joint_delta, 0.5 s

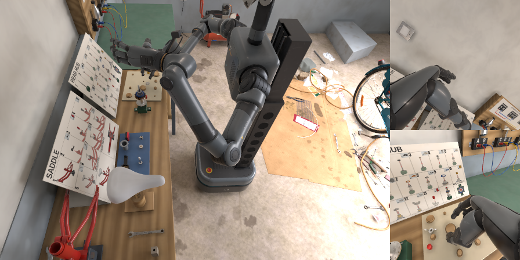R joints 26 69 -48 130 21 -67 128, 559 -173 910, 31 50 -81, 75 -66 -12, 20, tips 17 21 124, 26 71 125, 6 44 75, -13 40 67. L joints 32 58 15 115 -105 57 -96, 548 169 1322, 39 -91 -16, -92 -38 -9, 96, tips 17 13 122, 29 -106 123, 6 -107 125, -18 -107 121. Torso joints 620. Base. Camera 404 876 1754, -9 -60 -79, -100 6 7

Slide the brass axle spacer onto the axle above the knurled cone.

R346636585443516696527500t500500500i500500500m500500500r500500499 L499500500500499500500500m500500500 B500500500
